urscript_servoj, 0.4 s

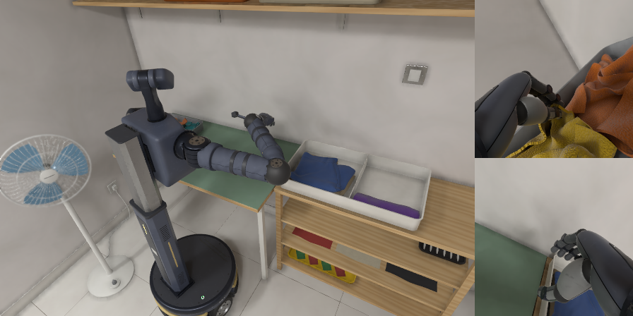R joints 87 77 -79 138 52 -54 66, 479 -198 1092, 29 26 -92, 92 17 34, 65, tips 15 7 125, 21 87 126, 4 87 126, -13 87 122, -28 89 109. L joints -21 14 53 99 -3 -28 36, 294 715 823, 35 47 -81, -33 -75 -57, 0, tips 14 -41 126, 25 -55 126, 7 -54 127, -10 -40 59, -21 -39 53. Torso joints 702. Base. Camera -466 -1049 1880, 53 60 -60, 70 -71 -9
servoj([1.5158, 1.3419, -1.3813, 2.4120, 0.9153, -0.9356, 1.1530]) # right
rq_move(83) # right
set_thumb([0.015, 0.007, 0.125]) # right
set_index([0.021, 0.087, 0.126]) # right
set_middle([0.004, 0.087, 0.126]) # right
set_ring([-0.013, 0.087, 0.122]) # right
set_little([-0.028, 0.089, 0.109]) # right
servoj([-0.3584, 0.2493, 0.9208, 1.7341, -0.0503, -0.4869, 0.6236]) # left
rq_move(255) # left
set_thumb([0.014, -0.041, 0.126]) # left
set_index([0.025, -0.055, 0.126]) # left
set_middle([0.007, -0.054, 0.127]) # left
set_ring([-0.010, -0.040, 0.059]) # left
set_little([-0.021, -0.039, 0.053]) # left
set_torso([0.702])
set_base([0.000, 0.000, 0.0000])

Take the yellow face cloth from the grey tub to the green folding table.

set_little([-0.028, 0.089, 0.110]) # right
servoj([-0.4462, 0.3136, 0.9316, 1.9090, 0.0665, -0.6374, 0.6152]) # left
set_thumb([0.017, -0.063, 0.118]) # left
set_index([0.022, -0.045, 0.122]) # left
set_middle([0.006, -0.044, 0.122]) # left
set_ring([-0.010, -0.042, 0.057]) # left
set_little([-0.021, -0.040, 0.052]) # left
set_base([0.000, 0.000, -0.0004])
